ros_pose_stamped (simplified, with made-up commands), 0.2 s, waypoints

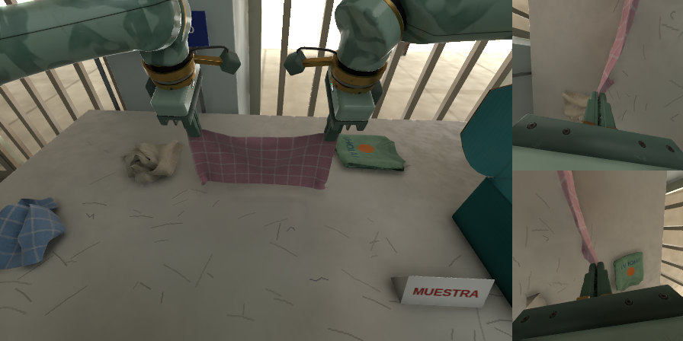R 607 -116 177, 31 -1 -95, 95 1 31, 2. L 609 143 176, 31 0 -95, -95 1 -31, 2. Base. Head 3 42. Camera 221 4 425, 74 4 -67, 5 -100 0
right_pose: {position: {x: 0.6070, y: -0.1156, z: 0.1774}, orientation: {x: 0.696, y: 0.700, z: 0.109, w: 0.114}}
right_gripper: {position: 0.0023}
left_pose: {position: {x: 0.6093, y: 0.1430, z: 0.1759}, orientation: {x: -0.695, y: 0.702, z: -0.111, w: 0.110}}
left_gripper: {position: 0.0023}
base: {forward: 0.0000, left: 0.0000, turn_left: 0.000}
head: {pan: 0.052, tilt: 0.734}

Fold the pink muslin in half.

right_gripper: {position: 0.0053}
left_pose: {position: {x: 0.6092, y: 0.1430, z: 0.1758}, orientation: {x: -0.695, y: 0.702, z: -0.111, w: 0.110}}
left_gripper: {position: 0.0054}
base: {forward: 0.0000, left: 0.0001, turn_left: 0.000}
